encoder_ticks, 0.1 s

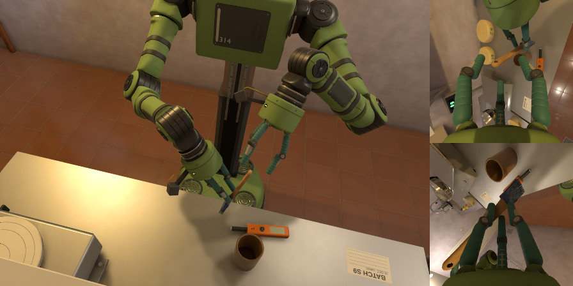R joints 57 8 -41 80 -118 85 58, 562 64 234, 14 59 -79, -12 -78 -61, 26. L joints 62 35 -39 121 -126 98 -7, 537 109 358, 62 -28 -74, -76 -45 -47, 67. Torso joints 893. Camera 921 77 883, -61 -9 -79, -22 97 6
2693,2137,1578,2954,711,3020,2713,26,2755,2447,1604,3423,614,3159,1963,67,893

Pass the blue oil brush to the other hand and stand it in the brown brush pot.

2688,2137,1582,2961,711,3015,2727,0,2753,2444,1597,3421,603,3154,1965,67,893
